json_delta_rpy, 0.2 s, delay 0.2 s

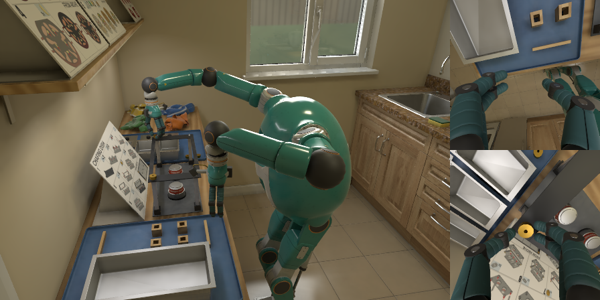R 577 -294 185, 0 1 -100, -70 72 0, 30, tips 0 -24 145, 12 22 146, -12 23 147. L 360 342 199, 0 1 -100, -25 -97 -1, 57, tips 0 38 145, 12 -37 147, -12 -37 147. Base. Camera 456 1148 775, -13 -89 -43, -99 15 -1

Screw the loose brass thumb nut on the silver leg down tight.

{"right": {"position": {"x": 0.3, "y": 1.2, "z": 0.2}, "rotation": {"roll": -0.1, "pitch": -0.6, "yaw": 25.0}}, "left": {"grip": 0.46}}
